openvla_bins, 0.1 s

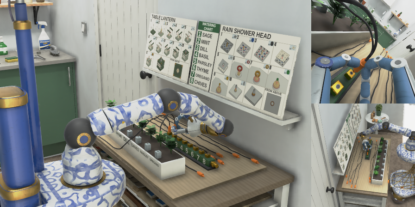R 84 103 1835, -81 0 59, 54 -39 75, 7, tips 0 -15 133, 9 7 132, -3 8 131. Base. Camera 1623, 0 -95 -31

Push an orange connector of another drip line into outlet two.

127 130 130 128 128 128 0 128 128 128 128 128 128 128 128 128 128 128 128
